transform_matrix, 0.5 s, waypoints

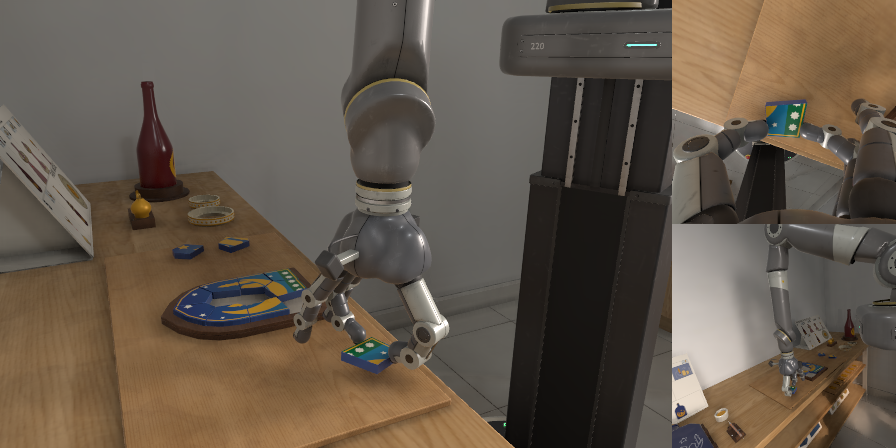R 454 -70 44, 0 -3 -100, 0 -100 3, 38, tips 0 -32 158, 30 96 175, 0 30 160, -30 102 173. Camera 904 282 387, -70 -64 -31, -68 74 -1
matrix: 1.000 0.003 0.003 0.454 0.003 -1.000 -0.028 -0.070 0.002 0.028 -1.000 0.044; gripper: 0.038; thumb: 0.000 -0.032 0.158; index: 0.030 0.096 0.175; middle: 0.000 0.030 0.160; ring: -0.030 0.102 0.173

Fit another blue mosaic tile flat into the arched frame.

matrix: 0.885 -0.465 -0.012 0.442 -0.465 -0.885 -0.022 -0.116 -0.001 0.025 -1.000 0.065; gripper: 0.024; thumb: 0.000 -0.026 0.156; index: 0.030 0.094 0.176; middle: 0.000 0.021 0.157; ring: -0.030 0.095 0.176
